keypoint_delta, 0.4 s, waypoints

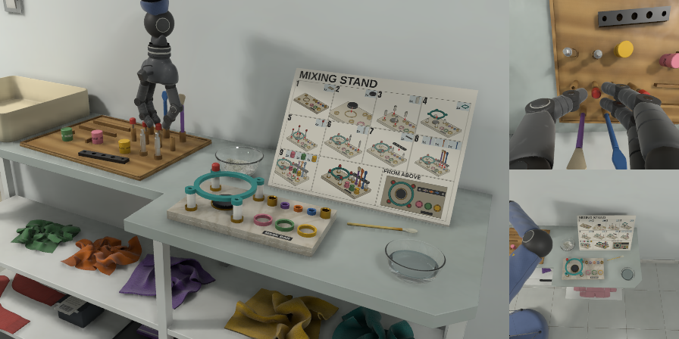R -250 428 1319, -5 100 2, -88 -5 48, 22, tips 0 -23 176, 15 21 178, -15 21 178. Base. Camera 518, 1 40 92, 100 -3 0

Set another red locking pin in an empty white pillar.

R501506499502501500494499504t500499500i500500500m500501500 B500500500
